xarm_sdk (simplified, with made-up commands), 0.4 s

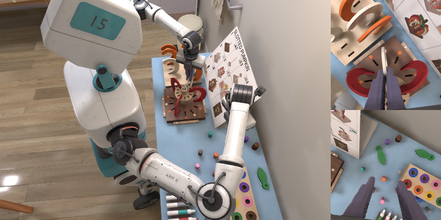R 443 -280 303, 14 0 -99, 0 -100 0, 47. L 450 99 170, 0 0 -100, 65 -76 0, 5. Base. Camera 83 -537 1138, 16 47 -87, 91 -41 -6
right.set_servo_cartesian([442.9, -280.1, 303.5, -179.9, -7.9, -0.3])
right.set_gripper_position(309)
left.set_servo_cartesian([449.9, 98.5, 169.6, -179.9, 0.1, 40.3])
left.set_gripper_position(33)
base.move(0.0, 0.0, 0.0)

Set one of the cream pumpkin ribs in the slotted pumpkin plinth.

right.set_servo_cartesian([442.8, -280.1, 303.5, -179.8, -7.9, -0.3])
left.set_servo_cartesian([448.9, 98.6, 156.3, -179.9, 0.1, 40.2])
left.set_gripper_position(0)
